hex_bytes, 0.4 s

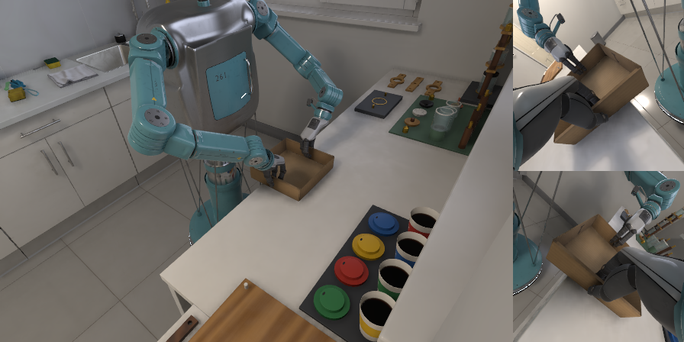R 8 713 818, 0 100 0, 65 0 76, 1, tips 15 35 125, 21 51 126, 4 52 124. L 144 717 977, -1 100 -2, 65 2 76, 1, tips 15 -39 124, 21 -55 125, 3 -55 125. Base. Camera 743, -5 63 78, 100 7 0

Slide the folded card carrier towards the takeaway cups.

5C08308048038007DDFFF8008008008008008008008008005D58258078037FF7E7FFF800800800800800800800800800800800800
